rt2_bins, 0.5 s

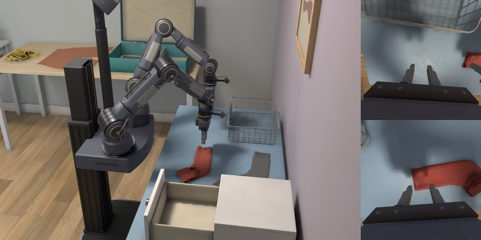R 439 59 850, -1 -11 -99, 0 -99 11, 46. L 439 301 928, 0 -1 -100, 5 -100 1, 33. Base. Camera 649 -1665 1892, -17 87 -47, 98 18 -1

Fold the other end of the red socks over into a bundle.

0 128 135 129 131 126 136 149 125 168 137 128 128 128 180 128 128 128
